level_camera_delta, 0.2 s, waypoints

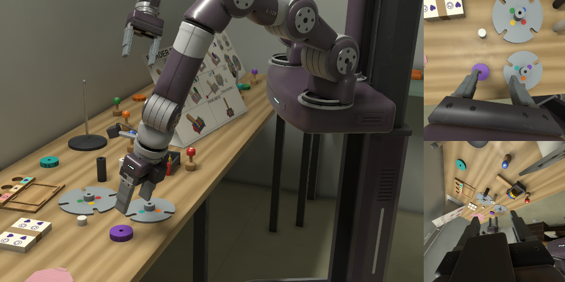R -192 361 1560, -11 81 -57, 85 38 37, 68. L -155 569 1105, -29 94 16, 55 2 84, 67. Base. Camera 643, 1 36 93, 100 -2 0

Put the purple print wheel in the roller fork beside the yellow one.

R500500500 L496500468504486502500 B500500500
